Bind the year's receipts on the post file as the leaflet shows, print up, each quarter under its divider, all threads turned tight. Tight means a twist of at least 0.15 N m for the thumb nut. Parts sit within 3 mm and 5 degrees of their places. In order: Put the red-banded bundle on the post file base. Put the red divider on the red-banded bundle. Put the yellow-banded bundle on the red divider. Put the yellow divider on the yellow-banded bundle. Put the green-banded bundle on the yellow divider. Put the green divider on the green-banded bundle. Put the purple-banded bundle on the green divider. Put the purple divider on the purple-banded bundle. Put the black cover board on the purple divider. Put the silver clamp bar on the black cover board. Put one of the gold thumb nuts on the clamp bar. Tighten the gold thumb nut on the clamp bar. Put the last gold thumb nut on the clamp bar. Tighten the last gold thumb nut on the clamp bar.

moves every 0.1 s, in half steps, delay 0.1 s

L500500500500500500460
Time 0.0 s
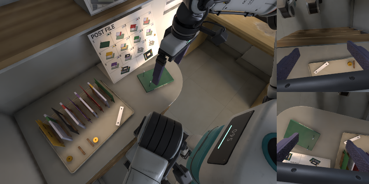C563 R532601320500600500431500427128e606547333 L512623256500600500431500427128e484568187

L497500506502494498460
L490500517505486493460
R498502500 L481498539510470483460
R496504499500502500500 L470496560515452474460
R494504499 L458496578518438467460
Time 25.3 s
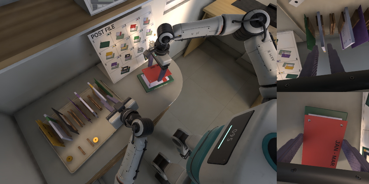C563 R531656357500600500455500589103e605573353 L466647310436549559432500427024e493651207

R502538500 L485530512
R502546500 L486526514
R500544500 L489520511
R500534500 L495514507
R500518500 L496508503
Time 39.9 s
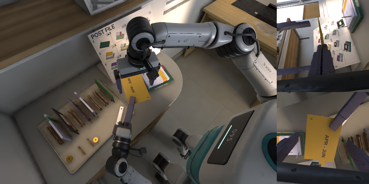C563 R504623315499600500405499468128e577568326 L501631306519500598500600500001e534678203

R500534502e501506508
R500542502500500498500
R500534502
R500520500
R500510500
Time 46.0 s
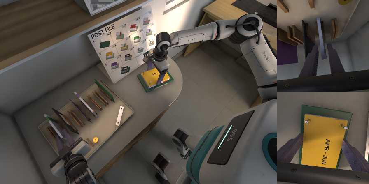C563 R531665357500600500454500589103e604577355 L421654270437549560432500427024e502655175

hold
hold
hold
hold
hold
R500486500 L504490497
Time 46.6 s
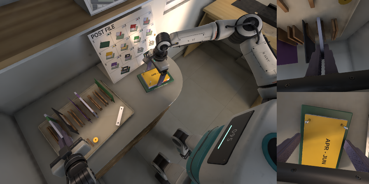C563 R531665357500600500454500589117e604578355 L421654270436549559432500427008e502655175

R500470500 L505474495
R498444498500498500500e503472490 L509446491
R495428491500492500500 L513422488
R484430472500474500500 L514406486
R472442455500456500500 L517402488
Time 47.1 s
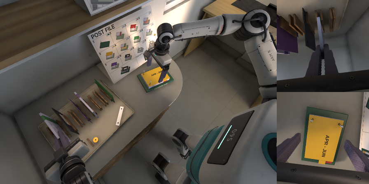C563 R530650354499600500446500584117e604571352 L424638267437549559432500427008e497649175

R462450444500446498500 L525412493503502494500
R460456439500440498511 L537428503510504487500
R457458435500438500500 L555452521517508476500
R457458435500440500500 L576476538524510465500
R459458437500440500500e459488461 L587492549529512458500
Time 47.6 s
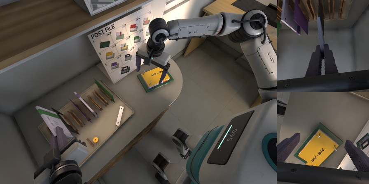C563 R519637338500600500410500543128e593569344 L437621270449553568430521432008e490643180

R459458437500438500500e458488457 L592504554532514453500
R457458437500438502500 L594510556532516451500
R457458437500440500500 L594514554530516452500e532554542
R462460440500444500500 L594516554530514452500
R467466446500450500500 L594518552532514451500
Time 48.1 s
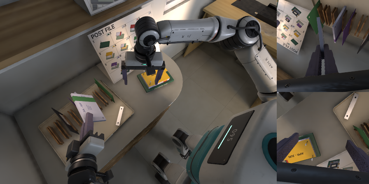C563 R507626320501600500401501487128e581567331 L463624285483545588443568454008e497656191

R477476463500464500500 L594518552532514451500
R485486478500478502500 L592518552532514451500
R493494491500490502500 L594518552530514454500
L591516548530514454500e594556536
L582514544528514456500e596546536
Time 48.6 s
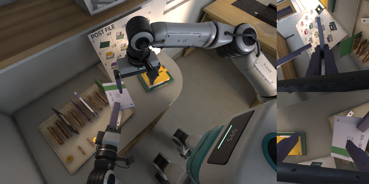C563 R504622315500600500405500468128e577567325 L488629299510518598478596484008e519673200

L572510539525512460500
L552508527519508473500
R500500500 L530506516510504485500
L513502508505502491500
hold
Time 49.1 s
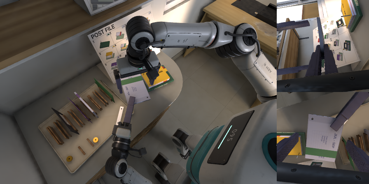C563 R504622315500600500405500468128e577567325 L501631306519500598500600500008e535678204

hold
hold
R500508500500500500489
R500518500
R500530502
R500538500498500498500
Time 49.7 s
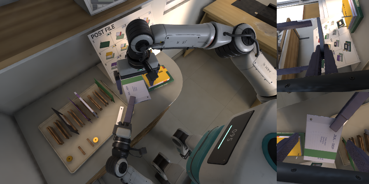C563 R504626315500600500405500468122e577569327 L501631306519500598500600500008e535678204

R500534500
R500522500
R500510500
R500504500
R500502500
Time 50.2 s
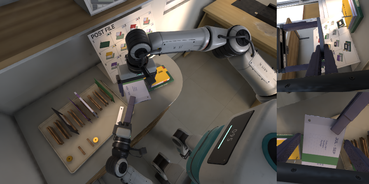C563 R504631315501600499405500468117e577571328 L501631306519500598500600500008e535678204

hold
R500500500500500500480
hold
hold
hold
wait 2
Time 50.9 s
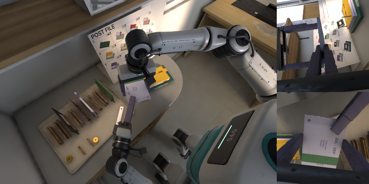C563 R504631315501600499405500468103e577571328 L501631306519500598500600500008e535678204

hold
hold
L500500500500500500513
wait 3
L499500492
L497500480
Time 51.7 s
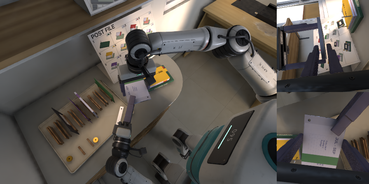C563 R504632315501600499405500468103e577571328 L501631306519500598500600500021e535678204

R503502504500504500500 L493500461
R510504511500510500500 L487500435498500502500
R519510524500522500500 L482494438493498511500
R530516540500538500500 L482486468485494524500
R538522556500550500500e542490543 L480478503477490537497e423474498
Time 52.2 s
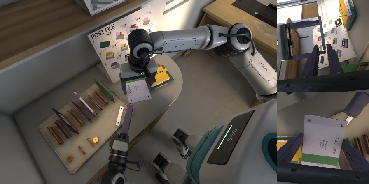C563 R507633318501600500402500480103e581571334 L497630293517505598494600496021e530676195

R543526563500556500500 L477474523470488546500e401460517
R547526564500558500500 L474472532468486549500
R547526564500560500500 L472474532468486551500
R547526566500560500500 L472484532468486551500
R547528566500560500500 L470494530468484551500
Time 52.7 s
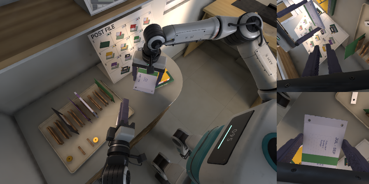C563 R519641336500600499406500535103e595570346 L490623300496536593455582466018e503662202

R547528564500560500500 L469506528468484551500
R547528564500560500500 L469520528468486551500
R545526563502556498500e539502521 L469534528468486551500
R540524557500552498500e534500516 L471546528468486551500
R532518544500542500500 L473550528468486549500
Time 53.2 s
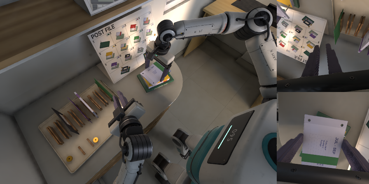C563 R531648353500600500439500579103e607571353 L482629308461552576431539438018e492650211

R522512531502528500500 L475552525472486546500
R513506519502514500500 L478544519477490537500
R505502505500506500500 L485530512485494524500
L493516507492496513500
hold
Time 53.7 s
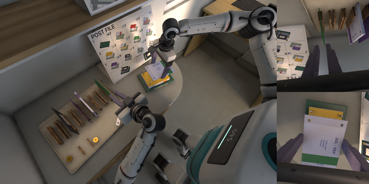C563 R536651359499600500455500589103e610571355 L476640314437550560431500427018e492648217

hold
hold
R489500493500498500500 L498504502
R478504489 L495512507
R478508489 L487522510
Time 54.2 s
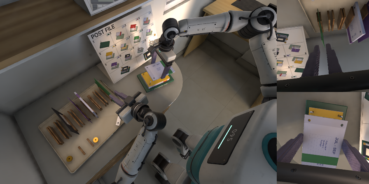C563 R534651358499600500454500589103e608571354 L476641314436550559432499427018e493649217

R485510492 L484530514
R492514497 L484532516502500500500
R496520499 L482534517
R500532500 L482534517
R500544500 L484532516
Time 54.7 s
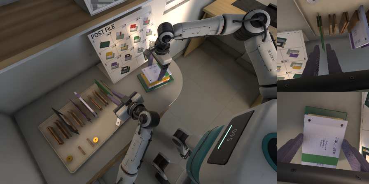C563 R531655357499600500455500589103e605574354 L471649318436549559432500427018e494651215

R500542500 L490522513
R500530500 L493514507502500498500
R500516500 L496506503
hold
hold
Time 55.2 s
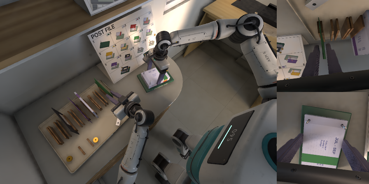C563 R531664357499600500454500589103e604577355 L469654321437550560432501427018e495652215

R500498500500500500514 L500500500500500500482
hold
hold
hold
hold
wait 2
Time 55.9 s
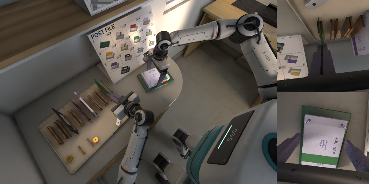C563 R531663357499600500454500589117e604577355 L469654321437550560432501427001e495652215

hold
R500488500 L504488497
R500474498 L505474495
R500450498500498500500e505474491 L509450493
R497430494500494500500e502464486 L513430488
R487418480500480500500 L516412486
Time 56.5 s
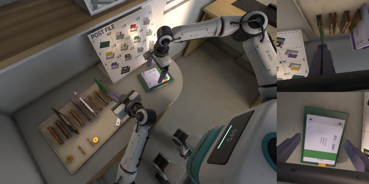C563 R531653356499600500453500588117e605572353 L471644319437550560432501427001e493649218

R477414463500466500500 L518408483e480460533
R470416454500456498500 L520422485505502491500
R467418450500452498500 L522442487512506482500
R467424450500450500500 L527470488518508471500
R467430448500450500511 L529494488523510463500
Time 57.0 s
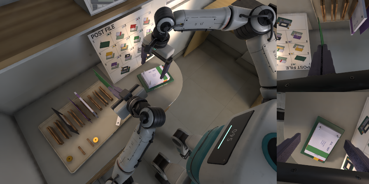C563 R523630344500600500421500562117e598565345 L477626315446552566430516430001e491644223

R465442446500450500500 L533510490528514456500
R462454444500448500500 L533514492530514454500
R464470444502446500500 L533512492530512454500
R464484444502446500500 L533510492530514454500
R462498442500444500500 L533508490532514453500
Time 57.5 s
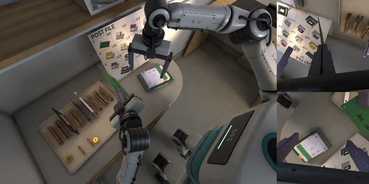C563 R513619329500600500401500516128e587564335 L486628312478548585439562450001e499658212

R460510443500444500500 L533508488532514453500
R463514446500448500500 L533508488530514454500
R469514452500456500500 L531508490530514454500
R479510464500468500500 L531506488530514452500
R487506481500480502500 L530504486528512454500
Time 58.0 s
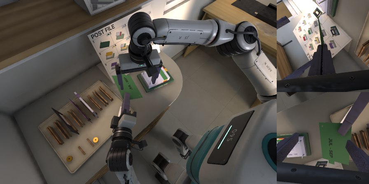C563 R504622316501600500404501472128e577568326 L495630309507523597471594480001e516671201

R493502493 L529504488527512458500
R498502498500498500500e501494494 L523502491525512462500
L515500492519508473500
L509500493510504485500
hold
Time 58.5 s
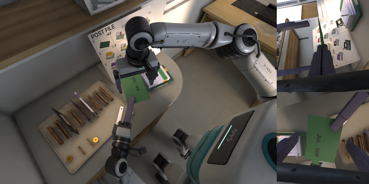C563 R504622315500600500405500468128e577567325 L500631306519500598500600500001e530677199

hold
L500500502500500500500
hold
R500500500500500500489
R500508500
R500518500
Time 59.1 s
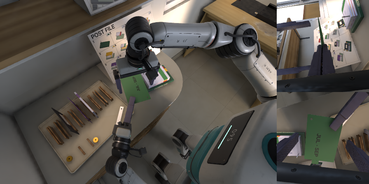C563 R504623315500600500405500468128e577567325 L500631306519500598500600500001e531677199

R500532500
R500540500498500500500
R502532500
R500520500
R500510500
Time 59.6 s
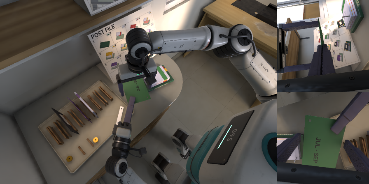C563 R504631315500600500405500468117e577570328 L500631306519500598500600500001e531677199

R500506500
R500502500
hold
R500500498500500500480
hold
R500500500
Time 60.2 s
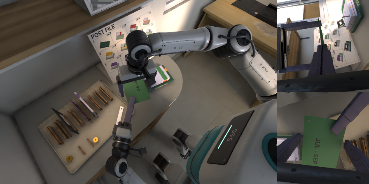C563 R504632314500600500405500468111e577570328 L500631306519500598500600500001e531677199

hold
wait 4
L502500498500500500513
hold
L500500500
hold
